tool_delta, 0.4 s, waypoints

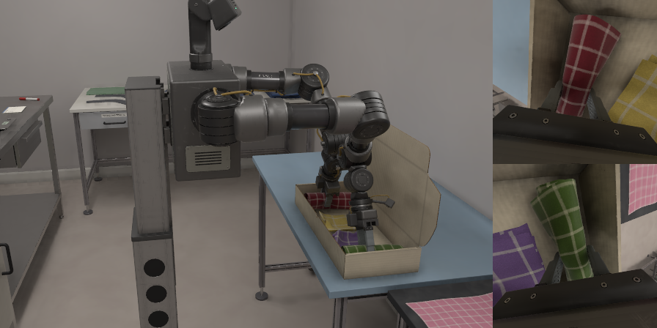R 350 732 1273, 10 90 -43, 15 -44 -89, 45. L 286 732 1656, -2 90 44, 15 44 -89, 45. Base. Camera 776, 0 34 94, 100 1 0

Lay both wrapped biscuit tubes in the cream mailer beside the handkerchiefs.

R499488504500500500496 L500512503500500500495 B500500500
